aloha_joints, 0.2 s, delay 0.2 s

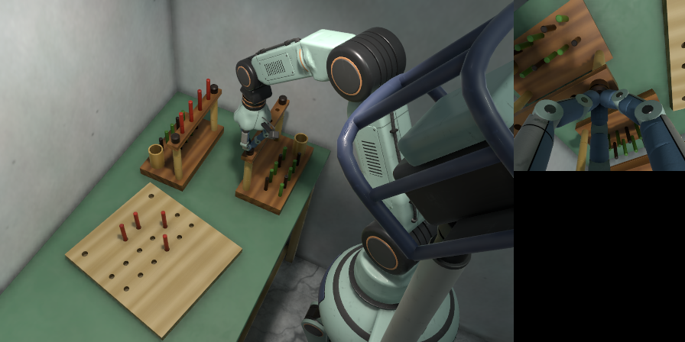R joints 25 21 108 3 47 -58, 415 -198 237, 0 0 -100, 86 51 0, 0, tips 0 -8 147, 8 4 148, -6 4 148. Torso joints 308. Camera 98 601 1207, 21 -58 -78, -90 -42 7
[0.445, 0.361, 1.884, 0.055, 0.817, -1.011, 0.00, 0.000, -0.008, 0.147, 0.008, 0.004, 0.148, -0.006, 0.004, 0.148, 0.308]

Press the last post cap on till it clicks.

[0.442, 0.388, 1.889, 0.056, 0.787, -1.010, 0.00, 0.000, 0.003, 0.143, -0.005, -0.003, 0.140, 0.006, -0.004, 0.140, 0.308]
